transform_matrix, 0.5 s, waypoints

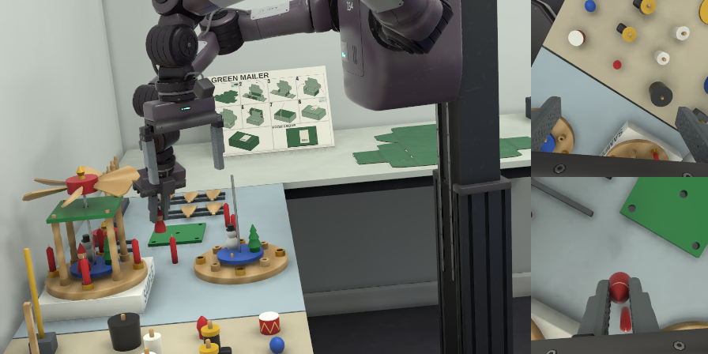R 562 -194 104, 13 -26 -96, -91 -42 0, 17. L 505 270 321, 0 0 -100, 93 36 0, 110. Base. Camera 557 1578 649, -13 -96 -26, -98 16 -9
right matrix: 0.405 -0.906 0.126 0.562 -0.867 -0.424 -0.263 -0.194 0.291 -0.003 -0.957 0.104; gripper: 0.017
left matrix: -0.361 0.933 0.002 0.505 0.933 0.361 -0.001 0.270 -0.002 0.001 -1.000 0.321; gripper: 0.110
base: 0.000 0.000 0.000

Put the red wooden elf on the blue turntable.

right matrix: 0.199 -0.977 0.081 0.504 -0.907 -0.215 -0.362 -0.105 0.371 -0.001 -0.928 0.146; gripper: 0.000
left matrix: -0.361 0.933 0.002 0.505 0.933 0.361 -0.001 0.271 -0.002 0.002 -1.000 0.320
